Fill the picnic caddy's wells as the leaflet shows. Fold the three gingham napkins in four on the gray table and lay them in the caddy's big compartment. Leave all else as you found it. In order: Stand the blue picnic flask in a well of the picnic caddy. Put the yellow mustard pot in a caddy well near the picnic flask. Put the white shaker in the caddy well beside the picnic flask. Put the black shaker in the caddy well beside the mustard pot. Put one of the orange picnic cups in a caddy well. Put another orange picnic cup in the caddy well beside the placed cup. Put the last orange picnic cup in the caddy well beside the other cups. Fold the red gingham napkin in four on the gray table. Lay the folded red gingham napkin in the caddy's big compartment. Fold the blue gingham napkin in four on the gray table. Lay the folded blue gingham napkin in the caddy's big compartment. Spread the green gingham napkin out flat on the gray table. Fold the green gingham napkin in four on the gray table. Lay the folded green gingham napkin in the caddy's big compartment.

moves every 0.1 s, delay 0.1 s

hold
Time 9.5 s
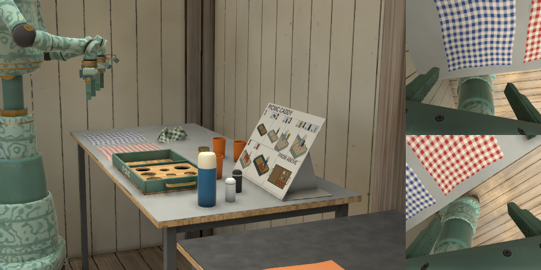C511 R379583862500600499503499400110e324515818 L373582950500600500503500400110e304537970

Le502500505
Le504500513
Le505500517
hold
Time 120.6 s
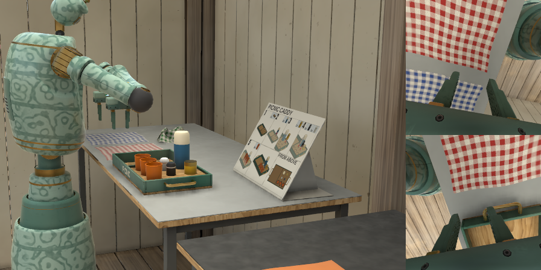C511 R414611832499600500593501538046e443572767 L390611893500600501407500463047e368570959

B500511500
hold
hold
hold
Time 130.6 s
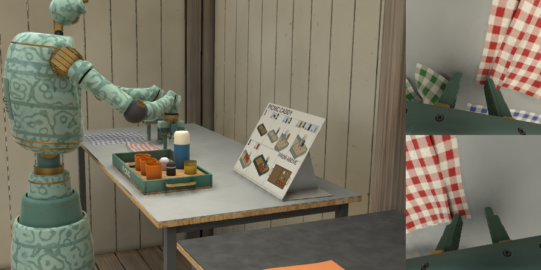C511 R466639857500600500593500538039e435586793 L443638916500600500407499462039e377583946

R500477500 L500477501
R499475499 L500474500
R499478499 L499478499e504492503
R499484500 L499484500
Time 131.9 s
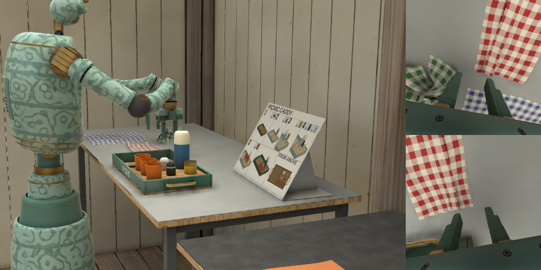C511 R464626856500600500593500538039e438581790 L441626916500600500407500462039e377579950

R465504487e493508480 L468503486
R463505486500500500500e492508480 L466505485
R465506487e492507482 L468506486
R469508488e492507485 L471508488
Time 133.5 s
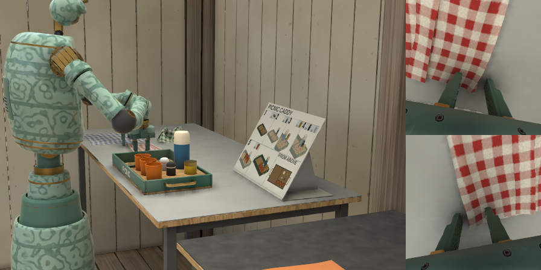C511 R435644845500600500592500538039e426593774 L414643904501600500407501462039e360591952

hold
hold
R501501500500500500495 L501501500500500501495
R503501501500500500489 L502501501500500501489
R503501502 L503502501
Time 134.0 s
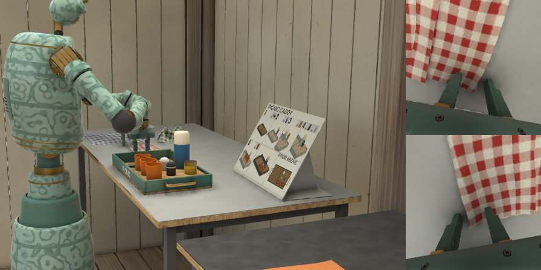C511 R435644845501600500593499538036e426593774 L414643904501600500408501462035e360591952

R503501501500500501493 L503502502499500500493
R504501501 L503501502
R504501501500500500494 L503502502500500501494
R504501501 L504502502
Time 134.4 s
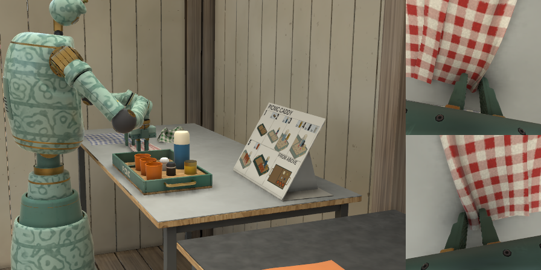C511 R436644846500600500593500538021e427593775 L416643904501600500408500462021e361591952

R504501501500500500495 L503502502500500500495
R504501501 L503502502
R504501501500500500495 L503502502500500500497
R503501501 L503502502
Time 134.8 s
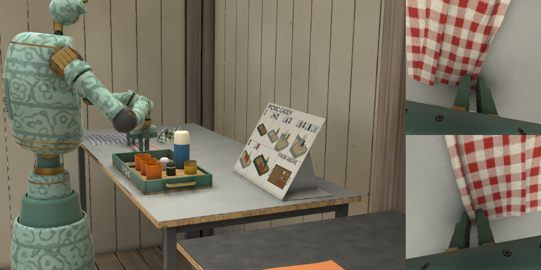C511 R437644846500600500592500538013e427593775 L417643905500600500407500462011e362591952

R503501501500500500494 L503502502
R503501501500500500494 L503502502
R503501501500500500495 L502502502
hold
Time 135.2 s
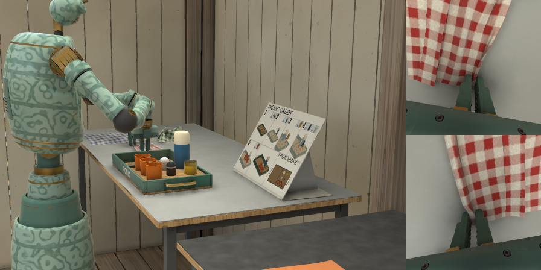C511 R438644847500600500592500538010e427593776 L418643905500600500407500462007e362590952

hold
hold
R502494500 L502495502
R504487501 L504487503
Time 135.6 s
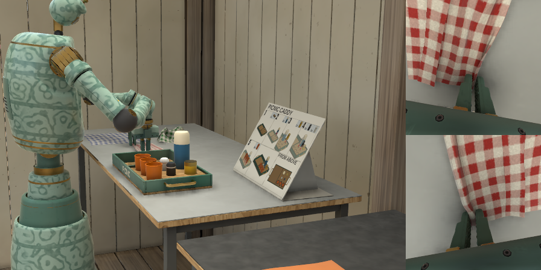C511 R439644847500600500592500538010e428593776 L418643905500600500407500462007e362590952

R507480503e508492504 L506480502500500500495
R508475503e510490506 L507476503
R509476504 L508476503
R511479504 L509478504
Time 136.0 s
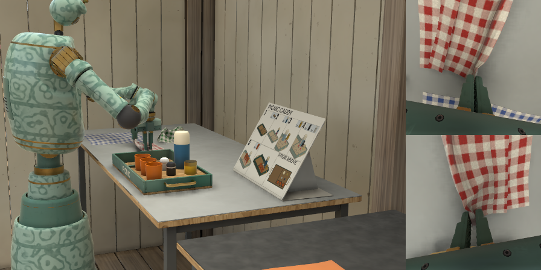C511 R442635848500600500592499538010e431589777 L421635907500600500407500462002e365586953

R513480505 L511480505
R514480506 L513481505
R515481507 L514481505
R516482506 L514482505
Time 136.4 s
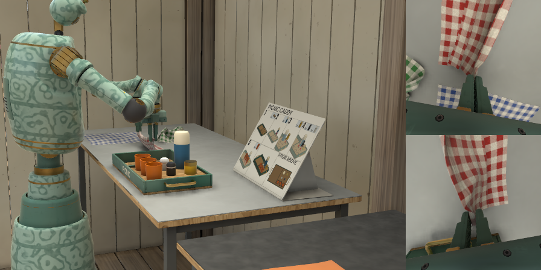C511 R448627851500600500592500538010e436584780 L426626909500600500407500462002e370581955

R516483506 L514483506
R515484506 L514484505e509492498
R515484506 L514484506e509492497
R515483506 L514484506
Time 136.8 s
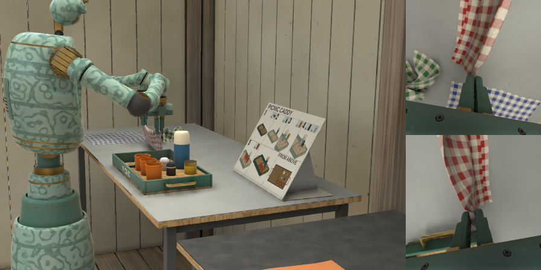C511 R455620854500600500592500538010e440578784 L432619911500600500407500462002e374576954

R515483506 L515483506
R516484506 L515484505
R515486506 L514486506
R513487505 L512487505
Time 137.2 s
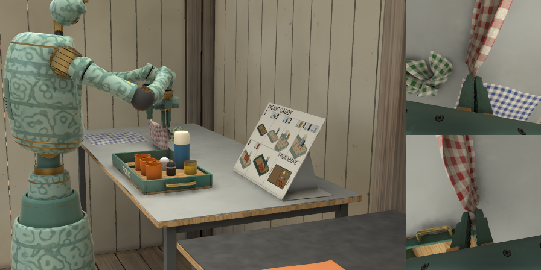C511 R462613856500600500592500538010e443573788 L439612914500600500407500462002e379571953

R509490504 L509490504
R506493502e501498506 L506493502
R503497501 L503497501
hold
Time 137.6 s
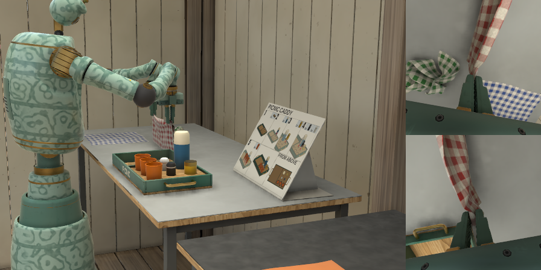C511 R465609858500600500592500538010e444570790 L442609915500600500407500462002e381568953

hold
hold
hold
hold
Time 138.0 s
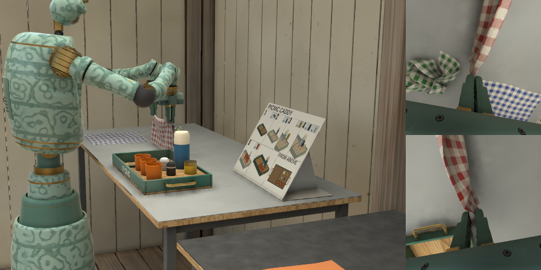C511 R465609858500600500592500538010e444571791 L442609915500600500407500462002e382568952

hold
hold
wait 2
R497501499 L497501499
R495504498500500499500 L495504498500500499500
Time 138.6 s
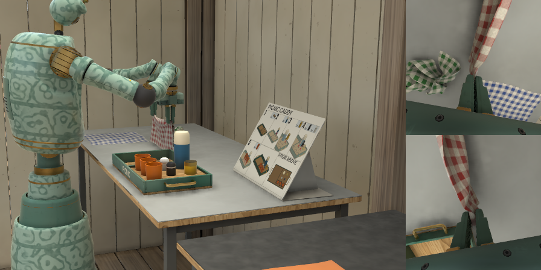C511 R465610858500600500592500538010e444571791 L442609915500600500407500462002e382568952

R491507497500500498500 L492507497501500498500
R489509496501500497500 L489509496501500497500
R487511495502500497500 L486511494502500497500
R486513494502500496500 L486513494502500496500
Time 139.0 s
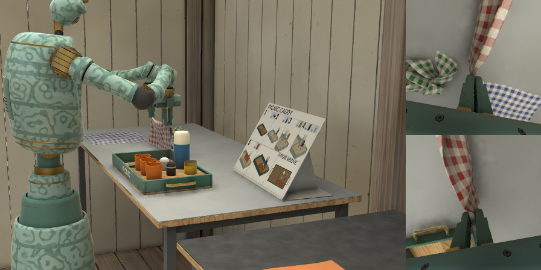C511 R462612857503600501592497538010e443573788 L439612914503600501407503462002e379570954

R485514494502500495500 L485515494502500495500e485517503
R484516494502500494500 L484516494502500494500e483519503
R482518493502500493500 L482518493503500493500e481519503
R481520492503500492500 L480521492503500492500
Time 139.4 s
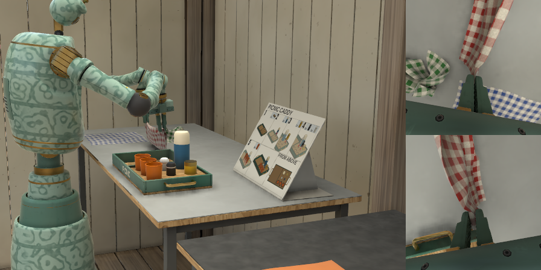C511 R456619854510599504592489538010e439579782 L433618912510599504408511462002e373577955

R481521492504500491500 L480521492504500491500
R480521492504500491500 L481520492504500491500
R481519492503500491500 L481519492503500491500
R481519493503500491500e479519485 L481519493503500491500
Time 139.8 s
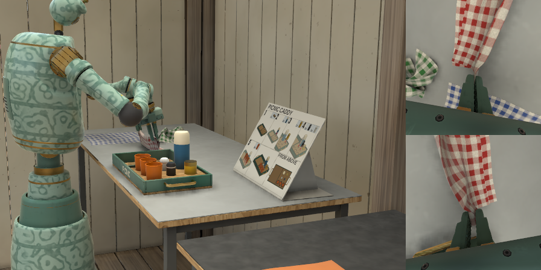C511 R448628851523597509590475537010e432588775 L425627908523597509410524463002e364585956

R482519493504500491500 L481520493504500491500
R483518493504500491500 L482519493504500491500
R485515494503500493500 L485515494503500493500
R487513495502500495500 L487512495502500496500
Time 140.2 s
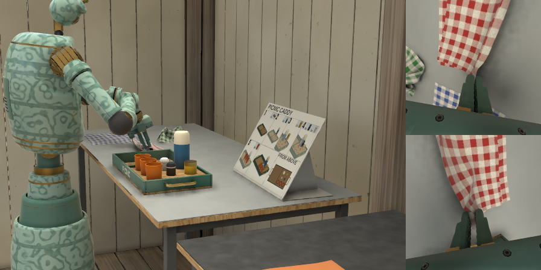C511 R440636848535592514586462535010e423594768 L417635905535592514415538465002e355592955

R491509496 L491509496501500498500
R494506497 L494507497
R495504498 L495504499
R496503499 L496502499
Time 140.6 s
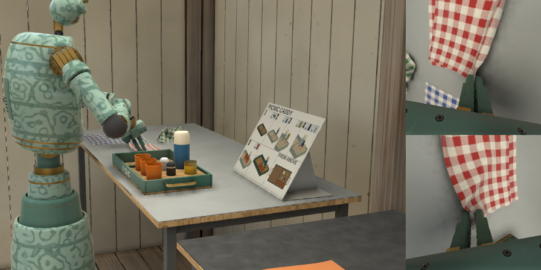C511 R436640846539591516584458534010e419596765 L413639903539591516416542465002e351594954

R496501499499500501500 L496501499
R496500498499500502518 L496500498500500501526
R496498498499500502500 L495499498499500503500
R494498498499500503523 L495498498498500504517
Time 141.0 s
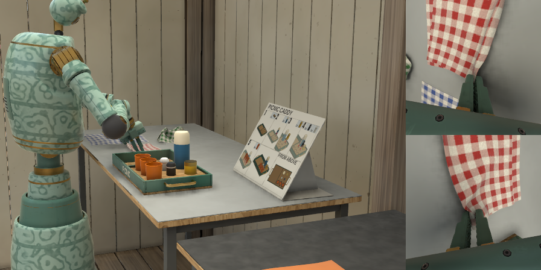C511 R435641845538591515584459535010e419597765 L412640903538591516416542465016e350595954

R491497497498500506500 L492496497497500506500
R489496495496500509500 L489495496497500508500
R488495495496500511500 L488494495496500511500
R489493496495500512500 L489493495495500512500
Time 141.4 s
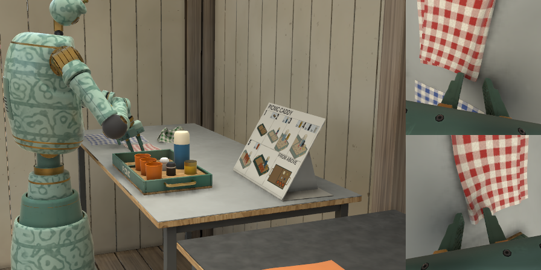C511 R431639843528595511588469536033e420596766 L408639901529595512412531464033e351594954

R493488497495500512500 L493488497495500512500
R497482499495500511503 L497482499496500512503
R499477500495500511500 L500477500496500512500
R500474500496500511500 L501474500496500511500
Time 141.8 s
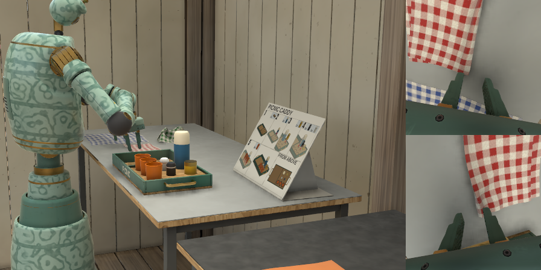C511 R428635843514599506591485538036e424593769 L405634900514599506408515462036e356590955

R500477500497500509500 L500477500496500509500
R500483500497500506500 L500483500497500506500
R500491500498500504500 L500490500
L500496500500500501500
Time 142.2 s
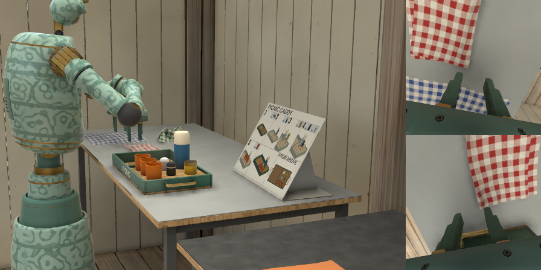C511 R428625843501600500592499538036e433585773 L406624900501600500407501462036e364582958

hold
hold
R501499501500498500500 L499500499500498500500
R503499502501496500500 L500500499499496500500
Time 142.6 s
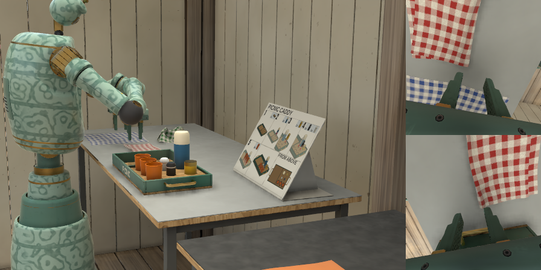C511 R428625843500600500593500538036e433585773 L406624900500600500407500462036e364582958

R507499505501494500500 L501499498499494499500
R510499507501491500500 L501499497499491499500e500503498
R512498509501488500500 L501499495499488499500
R514498511502486501500e498506510 L502499494498486499500
